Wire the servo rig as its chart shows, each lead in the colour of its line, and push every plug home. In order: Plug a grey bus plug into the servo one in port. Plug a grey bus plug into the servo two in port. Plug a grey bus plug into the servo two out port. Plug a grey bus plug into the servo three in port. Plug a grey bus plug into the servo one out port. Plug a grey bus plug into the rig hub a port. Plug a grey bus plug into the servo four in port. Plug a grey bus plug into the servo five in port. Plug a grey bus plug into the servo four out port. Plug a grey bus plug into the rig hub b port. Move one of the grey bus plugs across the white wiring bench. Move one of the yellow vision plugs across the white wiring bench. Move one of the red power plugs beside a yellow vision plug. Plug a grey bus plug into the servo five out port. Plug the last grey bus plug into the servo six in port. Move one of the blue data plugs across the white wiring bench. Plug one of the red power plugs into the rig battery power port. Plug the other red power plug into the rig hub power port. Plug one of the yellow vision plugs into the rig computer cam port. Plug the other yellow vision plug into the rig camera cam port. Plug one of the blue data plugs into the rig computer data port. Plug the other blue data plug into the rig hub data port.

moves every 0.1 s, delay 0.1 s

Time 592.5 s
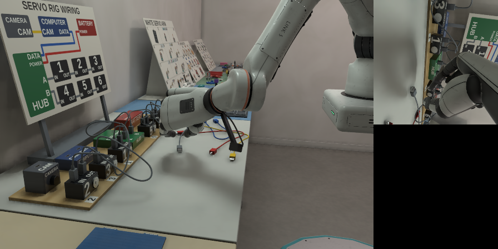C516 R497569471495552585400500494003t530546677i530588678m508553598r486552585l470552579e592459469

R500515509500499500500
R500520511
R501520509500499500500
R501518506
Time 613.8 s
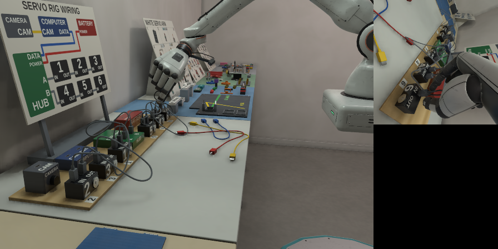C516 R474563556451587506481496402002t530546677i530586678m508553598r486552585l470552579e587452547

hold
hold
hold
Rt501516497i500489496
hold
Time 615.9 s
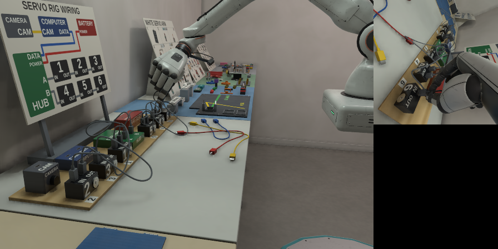C516 R473563556451587506481496402000t529560675i530580675m508553598r486552585l470552579e587453547

R501507500
R501508499
R501509499
R501509499
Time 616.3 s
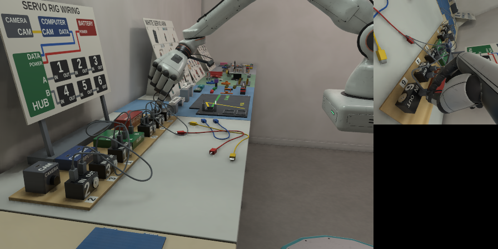C516 R473564556451587506481496402000t529560675i530580675m508553598r486552585l470552579e586454547

R502509500t502503499
R502509499t504506498
Rt503508498
Rt502513496
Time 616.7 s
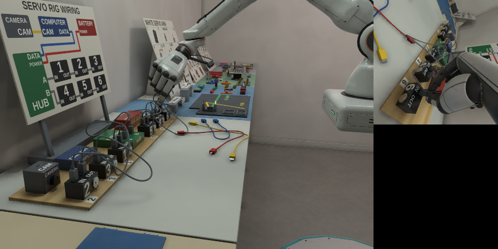C516 R473565556451587506481496402000t528558676i530579675m508553598r486552585l470552579e586454547

Rt503517495
Rt503518494
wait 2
R502505500
R502502500
hold
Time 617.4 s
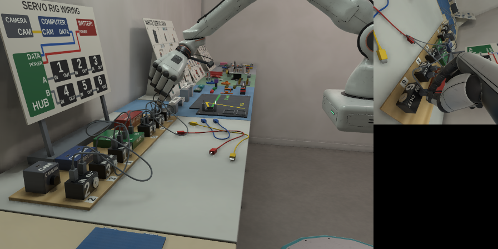C516 R473564556451587506481496402000t528560676i530580675m508553598r486552585l470552579e586454547

hold
Rt505490500i500505500
Rt510492499i499505500
Rt511494498i498505500
Rt510489499i499505500
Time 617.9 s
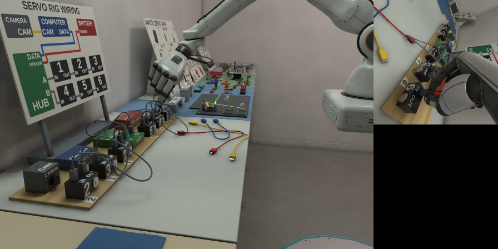C516 R473565556451587506481496402000t536552675i529585675m508553598r486552585l470552579e586454547

Rt505487501i500505500
R501498500500500500500t496493502i501505500
Rt491500502i501502502
Rt491504501i501497501
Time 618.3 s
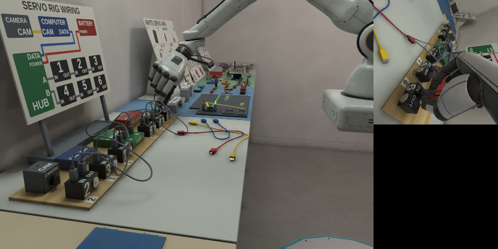C516 R474565556452587506481496402007t535543676i530590675m508553598r486552585l470552579e586454547

Ri500495501
Ri500497501
Rt499500500
Ri500502501
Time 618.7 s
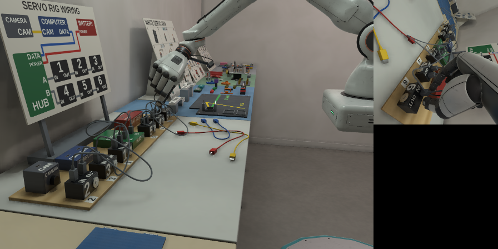C516 R474565556452587506481496402003t530546677i530586677m508553598r486552585l470552579e586454547

R501497499
R503485499
R505472499
R508462500499502502500
R512462499497505503500
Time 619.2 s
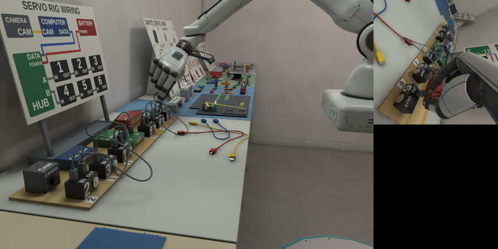C516 R475557556451587506481496402003t530546677i530588678m508553598r486552585l470552579e591448546

R516474499495508505500
R518489498495511508500
R520499498496513509500
R522501498498515508500
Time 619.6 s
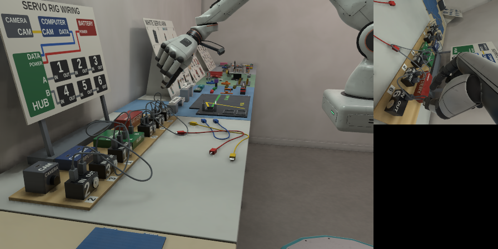C516 R480548556445583507470488405003t530546677i530588678m508553598r486552585l470552579e599440543

R522501496501516507500
R523501495504516506500
R524501494506516504500
R524500494508515502500
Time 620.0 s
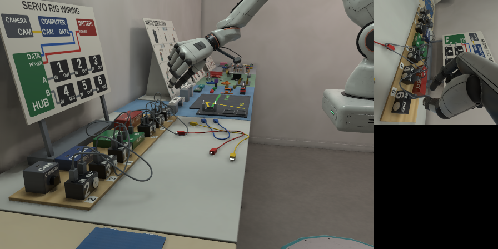C516 R489548555439576521450484415003t530546677i530588678m508553598r486552585l470552579e609431537

R525500493510514499500
R526501493510514497500
R527506493505514498500
R528511493500514500500
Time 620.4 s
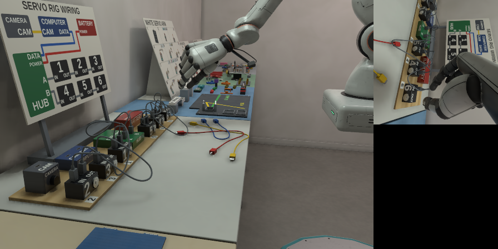C516 R501548554447572546430494429003t530546677i530588678m508553598r486552585l470552579e621423527

R526514494497514502500
R523516494496515504500
R521517494498515504500
R522518494500514502500
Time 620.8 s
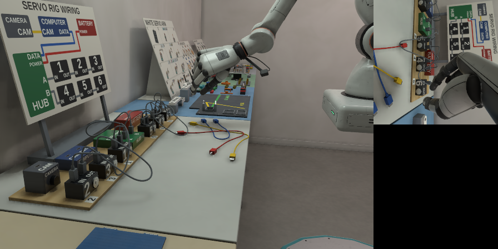C516 R513555552456573553416488447003t530546677i530588678m508553598r486552585l470552579e622423524

R521519494503513501500
R518519494506513500500
R517519493508513498500
R517518492510512496500
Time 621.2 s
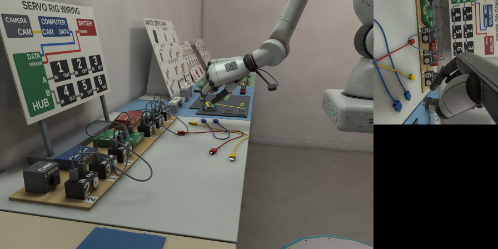C516 R521562550465570562408488462003t530546677i530588678m508553598r486552585l470552579e617424521

R518515493510509495500
R514510494508506496500
R509505496505503497500
hold
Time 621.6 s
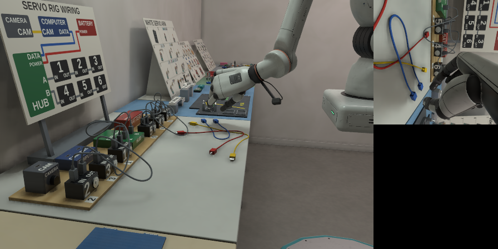C516 R530569548479562575403499474003t530546677i530588678m508553598r486552585l470552579e609428513

R500500500
hold
hold
hold
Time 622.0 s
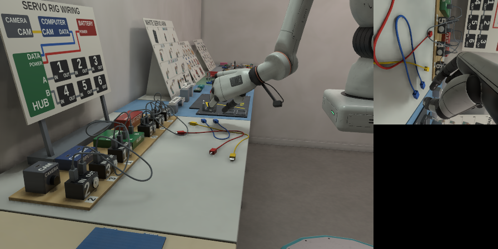C516 R530569548480562576403500475003t530546677i530588678m508553598r486552585l470552579e609428513

hold
R500499501
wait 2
R501501501500501500500
R500508504504501501500
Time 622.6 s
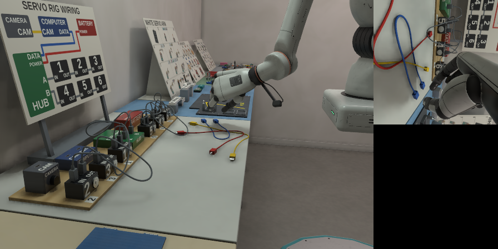C516 R530569548480562576403500475003t530546677i530588678m508553598r486552585l470552579e608428513

R499515507507502502500
R498519508509502502500
R498519507509501502500
R500517505
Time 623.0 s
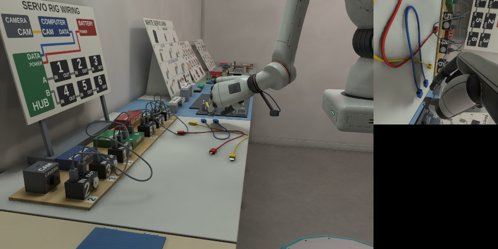C516 R529575551481553582403500477003t530546677i530588678m508553598r486552585l470552579e595437511

R501515502502500501500
R501509501
hold
Ri500499501
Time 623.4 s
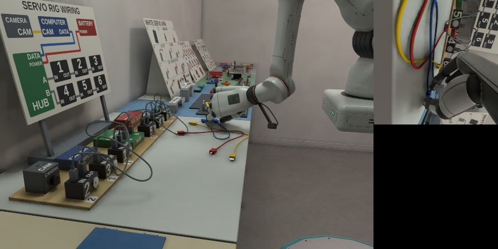C516 R529581552480550584403499478004t529545677i530588678m508553598r486552585l470552579e589442510

Rt501501501i500498500
Rt500502501i501498500
Rt501509498i501495499
hold
Rt500507498i500496499
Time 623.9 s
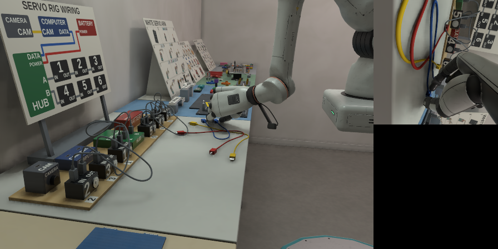C516 R529580552480550584403499477000t529550677i530585678m508553598r486552585l470552579e590442510

Rt499503499
hold
Rt500503499
Rt501502499
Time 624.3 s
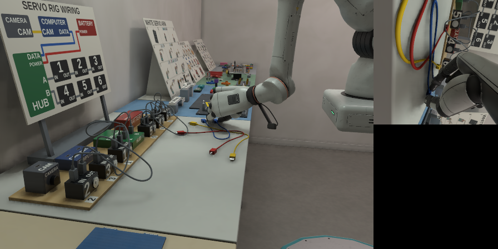C516 R529580552480550584403499477000t529551676i530585678m508553598r486552585l470552579e589442510

hold
hold
hold
R502487501
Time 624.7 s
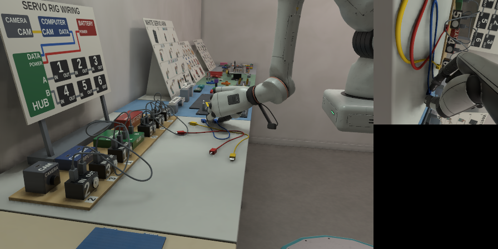C516 R529580552480550584403499477000t529551676i530585678m508553598r486552585l470552579e589442510

R500474500
R494470498500497502500t501503499
R488474497500494504500
R480477495499491506500
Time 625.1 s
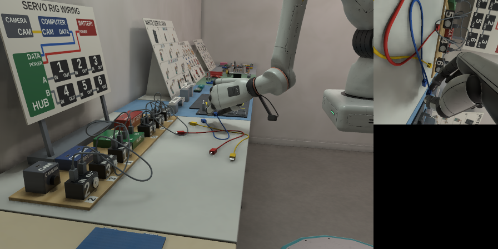C516 R527571551476550583403497474000t530551676i530585678m508553598r486552585l470552579e599434512

R474477492498488508500t500503500
R474478490498486508500
R476478489498485508500
R478478486498485508500
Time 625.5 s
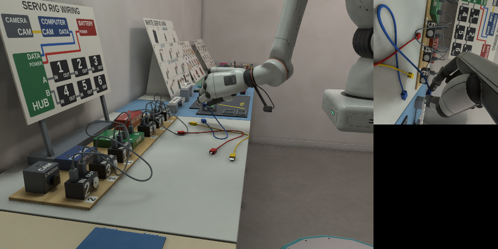C516 R516562547460549578409488460000t530551676i530585678m508553598r486552585l470552579e602432515

R481480484498485508500
R485484481498484507500
R488488478498483505500
R492491475497483504500
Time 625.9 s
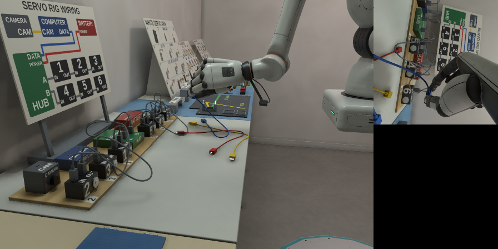C516 R506554539438545565422478441000t530551676i530585678m508553598r486552585l470552579e605430518

R495493474497483503500
R498494473497483502500
R500493472497483502500
R504493472497483501500
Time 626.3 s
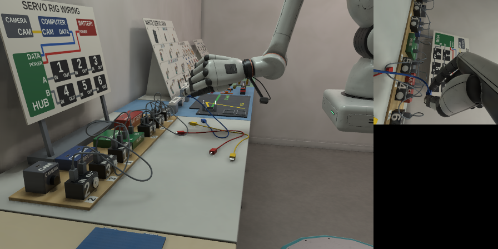C516 R503550525421544543442472423000t530551676i530585678m508553598r486552585l470552579e607429521

R507494473497483501500
R509494474497483501500
R511495474498482500500
R514498477498483499500
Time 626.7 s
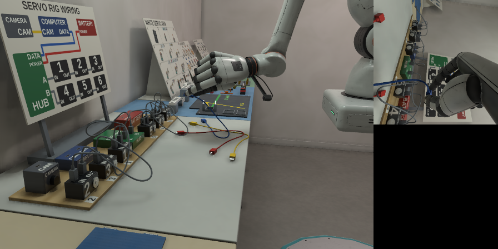C516 R505547512412544521464469412000t529551676i530585678m508553598r486552585l470552579e609428524

R514502480498485498500
R507506482498486497500
R499510483498485497500
R493513484499484498500
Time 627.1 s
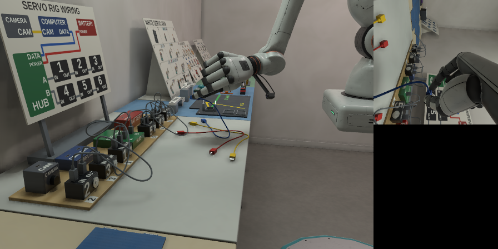C516 R509549502411546501483469407000t529551676i530585678m508553598r486552585l470552579e606430526

R491515485499484498500
R491514484500483498500
R491513484501483499500
R491513485502483499500
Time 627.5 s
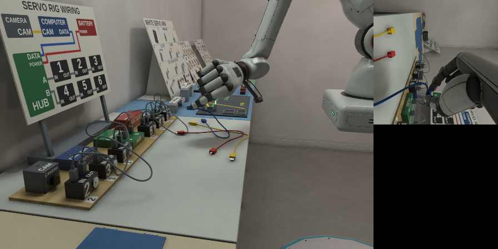C516 R506555493415548479506469405000t529551676i530585678m508553598r486552585l470552579e596437529

R492513485502483499500
R492511485503484500500
R492510485504484501500
R492510486504484501500
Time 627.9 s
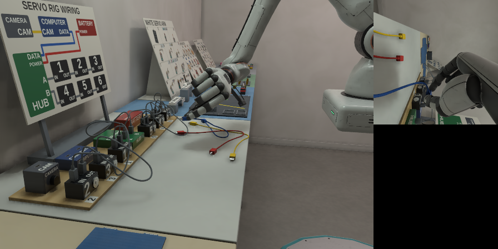C516 R502560486422550463526473408000t529551676i530585678m508553598r486552585l470552579e590443530

R491510487505485501500
R491509487506485501500
R492509487507485501500
R491509488507485502500
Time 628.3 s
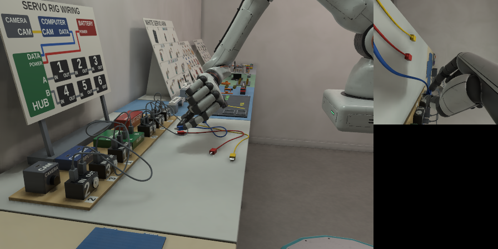C516 R498566479433552448551482416000t529551676i530585678m508553598r486552585l470552579e582451528

R491508487507485502500
R491508487508486502500
R492508487508487503500
R492510488508488503500
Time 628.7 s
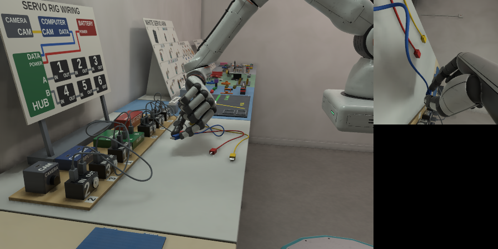C516 R495570472443556440569493428000t529551676i530585678m508553598r486552585l470552579e576458524

R494513490507490502500
R497516494504495501500
R500518498
R501510501500500500500
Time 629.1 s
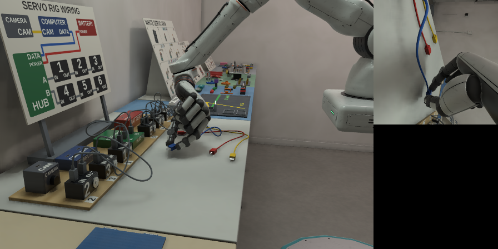C516 R493578468450560438578500437000t529551676i530585678m508553598r486552585l470552579e572464522

R501502501
hold
hold
hold
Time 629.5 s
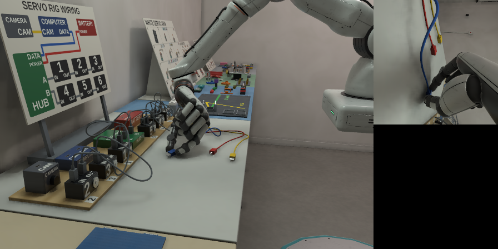C516 R493579468450560438578500437000t529551676i530585678m508553598r486552585l470552579e572465522

hold
hold
R502498501
hold
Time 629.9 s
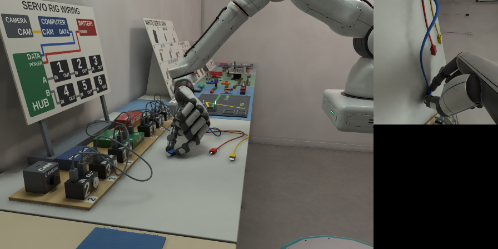C516 R493579468450560438578500437000t529551676i530585678m508553598r486552585l470552579e572465522

R501499501
hold
hold
R501500500
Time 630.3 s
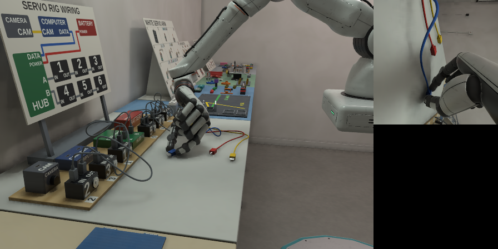C516 R493579468450560438578500437000t529551676i530585678m508553598r486552585l470552579e572465522

R501501500
R501503501
R501503501
R501499501
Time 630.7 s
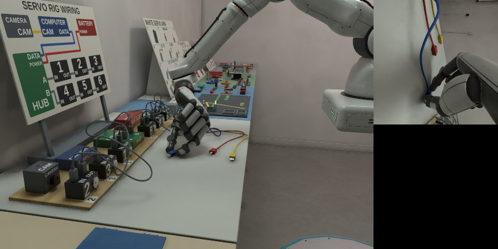C516 R493580468450560438578500437000t529551676i530585678m508553598r486552585l470552579e572466522

Rt501503499
Rt502503499
hold
hold
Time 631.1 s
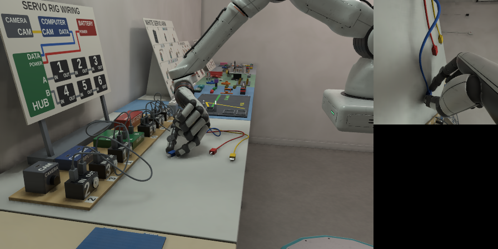C516 R493580468450560438578500437000t530551676i530585678m508553598r486552585l470552579e572466522

Rt502503499
Rt501499500i500501500
Rt504496500i500502500
Ri500502500
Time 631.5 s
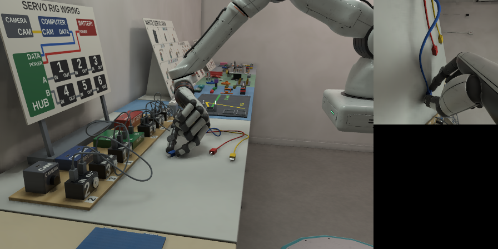C516 R493580468450560438578500437000t530550676i530585678m508553598r486552585l470552579e572466522

Rt505496499i500502500
Rt505495500i500501500
Rt504495500i500499500
Rt504495501i500499500
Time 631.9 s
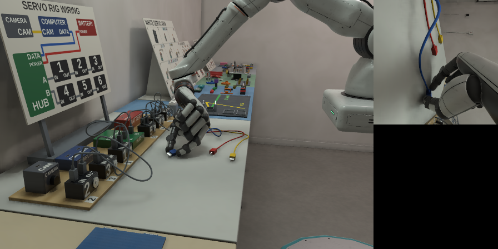C516 R493580468450560438578500437001t532548675i530587678m508553598r486552585l470552579e572466522

Rt504498501
Rt504502501
R501500500500500500500t503502501
hold
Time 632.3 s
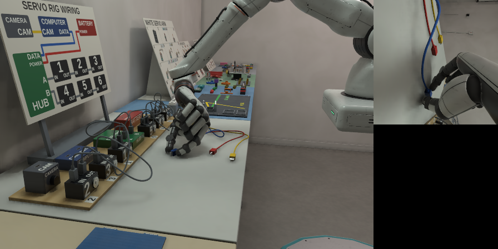C516 R493580469450560438578500437001t532548676i530586678m508553598r486552585l470552579e572465522

R502501500t502500501
hold
Rt502499500
R501495499t502498499
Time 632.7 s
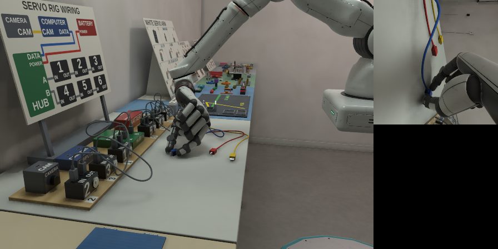C516 R493580469449560438578500437000t531548677i530586678m508553598r486552585l470552579e572465522

R501486499
R501476500t500499499
R501472501t498499500
R501475501t497500501
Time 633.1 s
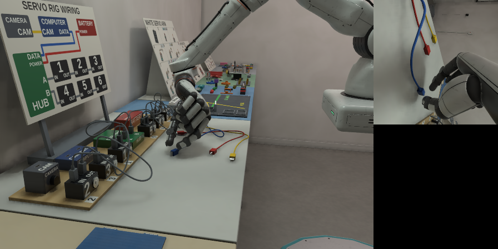C516 R493572468449560438578500437002t532546676i530586678m508553598r486552585l470552579e575460521

R501482501
R501489500
Rt499500500i499500500
R501498500
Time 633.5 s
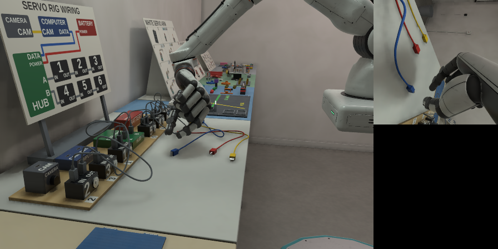C516 R493567468450560438578500437002t530546677i530587678m508553598r486552585l470552579e577457521

hold
hold
R501493502
R502483503500501500500
R506480509499504500500
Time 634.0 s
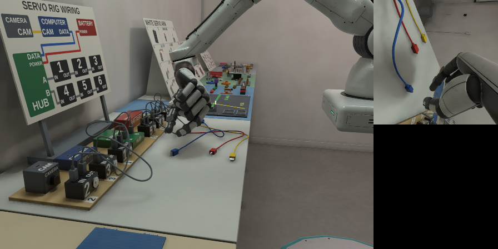C516 R493563469449560438577500437002t530546677i529587678m508553598r486552585l470552579e578455521

R511485518499507500500
R517491529498511500500
R522493538497515500500
R525495543498516500500
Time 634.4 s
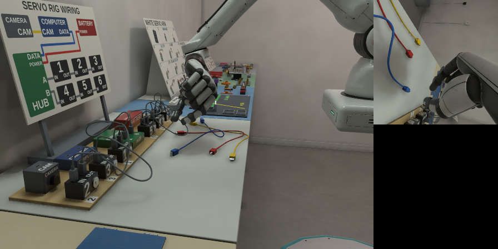C516 R499559481440558446566498425003t529546677i529587678m508553598r486552585l470552579e587445527

R525497545499517500500
R520504544500518500500
R514512544501518500500
R510518543502517500500
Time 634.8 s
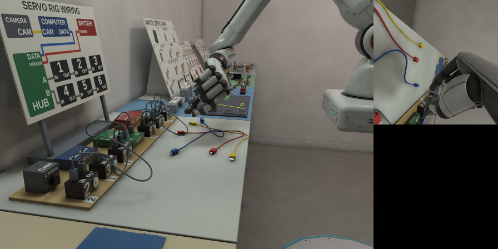C516 R506560499428557461546497411003t529546677i529587678m508553598r486552585l470552579e595439532

R507520540502515500500
R505519533502512500500
R503513524503508500500
R502508514502505499500
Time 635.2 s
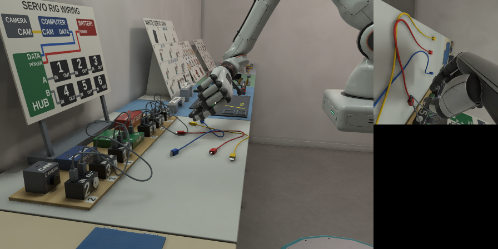C516 R508569517421558479526500403003t529546677i529587678m508553598r486552585l470552579e597440540

hold
R500499500501501500500
hold
R501499500
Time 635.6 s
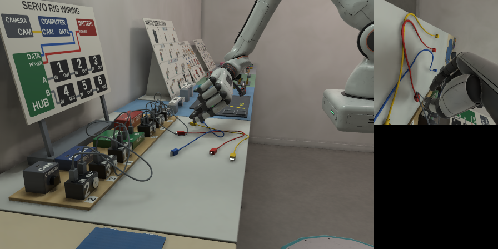C516 R507569519421558481524501403003t529546677i529587678m508553598r486552585l470552579e597440540

R501500500500503500500
R500500500499508500500
R498499499498512500500
R496499499498516500500
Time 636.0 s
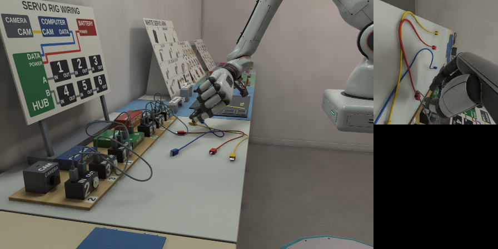C516 R507570519420558488513499401003t529546677i529587678m508553598r486552585l470552579e598438539

R496499499499517499500
R496499498500517499500
R496499499501518499500
R496500499501518499500
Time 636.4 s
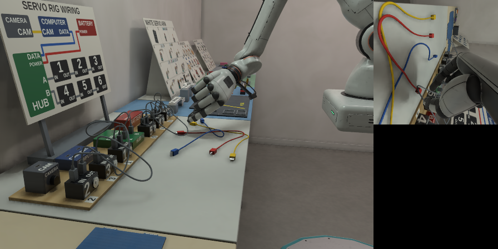C516 R504570520421560510487498401003t529546677i529587678m508553598r486552585l470552579e600435533

R494501500501516499500
R492503501501513499500
R491508502501508499500
R490512503501503500500
